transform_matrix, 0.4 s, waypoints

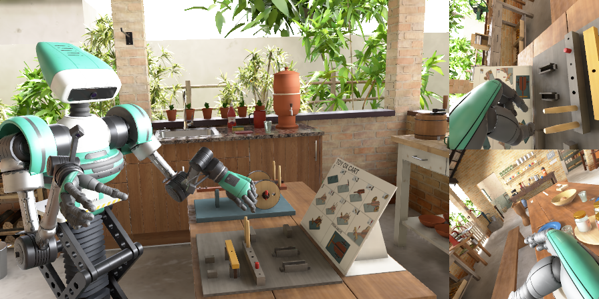R 523 -328 351, 91 23 -34, 27 -96 8, 96, tips 15 -12 123, 21 106 124, 4 106 125, -13 107 122, -28 104 102. L 544 214 169, 10 55 -83, -99 17 -1, 10, tips 15 -29 125, 15 -65 125, 6 -43 74, -10 -40 66, -21 -39 59. Base. Camera 1150 -837 603, -54 82 -19, 84 54 -4
right matrix: 0.312 0.271 0.910 0.523 0.162 -0.960 0.230 -0.328 0.936 0.075 -0.344 0.351; gripper: 0.096; thumb: 0.015 -0.012 0.123; index: 0.021 0.106 0.124; middle: 0.004 0.106 0.125; ring: -0.013 0.107 0.122; little: -0.028 0.104 0.102
left matrix: -0.140 -0.985 0.100 0.544 -0.817 0.172 0.550 0.214 -0.559 -0.005 -0.829 0.169; gripper: 0.010; thumb: 0.015 -0.029 0.125; index: 0.015 -0.065 0.125; middle: 0.006 -0.043 0.074; ring: -0.010 -0.040 0.066; little: -0.021 -0.039 0.059
base: 0.000 0.000 0.000

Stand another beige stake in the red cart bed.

right matrix: 0.312 0.272 0.910 0.523 0.162 -0.959 0.231 -0.327 0.936 0.076 -0.343 0.351
left matrix: -0.140 -0.985 0.103 0.545 -0.819 0.174 0.547 0.203 -0.556 -0.008 -0.831 0.158; little: -0.020 -0.039 0.059
